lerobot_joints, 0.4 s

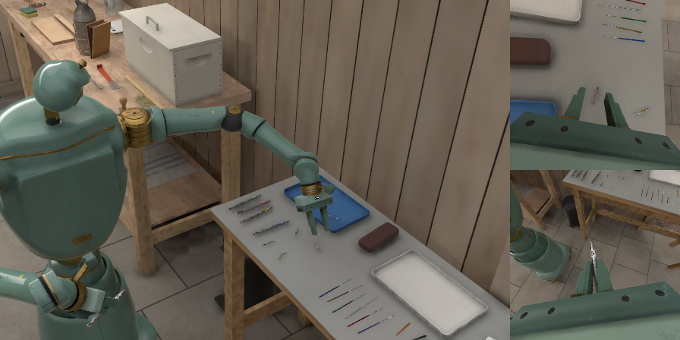R joints 90 20 -62 56 -108 115 -125, 588 -73 241, -23 64 -74, 84 50 18, 9. L joints 94 79 -108 60 -71 50 -53, 512 656 73, 51 -6 -86, -12 -99 0, 36. Torso joints 287. Camera 1563 -346 1291, -67 47 -57, 56 83 2
{"right_j1.pos": 90.3, "right_j2.pos": 20.2, "right_j3.pos": -62.2, "right_j4.pos": 55.8, "right_j5.pos": -107.9, "right_j6.pos": 114.7, "right_j7.pos": -125.1, "right_grip.pos": 8, "left_j1.pos": 93.7, "left_j2.pos": 79.5, "left_j3.pos": -107.9, "left_j4.pos": 60.3, "left_j5.pos": -71.4, "left_j6.pos": 50.0, "left_j7.pos": -53.0, "left_grip.pos": 32, "t1.pos": 287.0}

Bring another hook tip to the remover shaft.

{"right_j1.pos": 90.3, "right_j2.pos": 20.2, "right_j3.pos": -62.2, "right_j4.pos": 55.6, "right_j5.pos": -107.9, "right_j6.pos": 114.8, "right_j7.pos": -125.2, "right_grip.pos": 0, "left_j1.pos": 91.9, "left_j2.pos": 75.6, "left_j3.pos": -107.9, "left_j4.pos": 55.7, "left_j5.pos": -69.2, "left_j6.pos": 54.4, "left_j7.pos": -60.1, "left_grip.pos": 32, "t1.pos": 287.1}
